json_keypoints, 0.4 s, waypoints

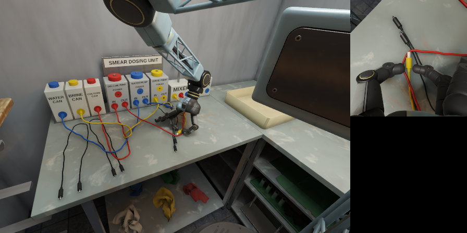R 548 -79 811, -11 46 -88, 94 33 5, 17, tips 0 -21 158, 30 125 157, 0 19 160, -30 125 156. Camera 118 391 1332, 59 -58 -56, -67 -74 7
{"arm": {"points": [561.7, -134.1, 916.5, 530.9, -84.9, 809.8, 565.6, -72.7, 811.8], "thumb": [0.0, -20.9, 157.6], "index": [30.3, 124.9, 156.8], "middle": [0.0, 19.3, 160.0], "ring": [-30.3, 125.1, 156.4]}}

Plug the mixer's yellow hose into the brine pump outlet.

{"arm": {"points": [563.2, -133.4, 913.0, 534.5, -82.7, 806.8, 565.7, -71.7, 808.8], "thumb": [0.0, -22.0, 157.6], "index": [30.3, 125.1, 156.8], "middle": [0.0, 14.3, 160.1], "ring": [-30.3, 125.5, 155.8]}}
